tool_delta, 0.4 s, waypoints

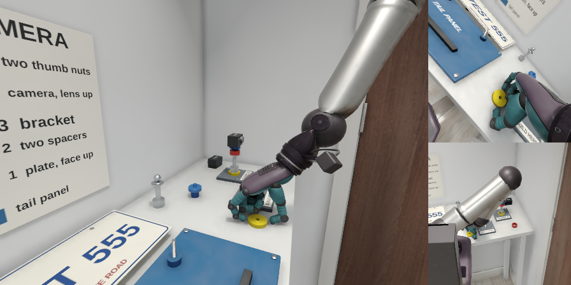R 95 262 377, 0 100 0, -100 0 10, 30, tips 16 16 107, 16 78 108, 6 44 75, -10 40 66, -21 39 60. Base. Camera 259, 0 22 98, 100 -1 0

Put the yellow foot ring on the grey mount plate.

R500500502500500500489t501507499i501491500m500500500r500500500l500500500
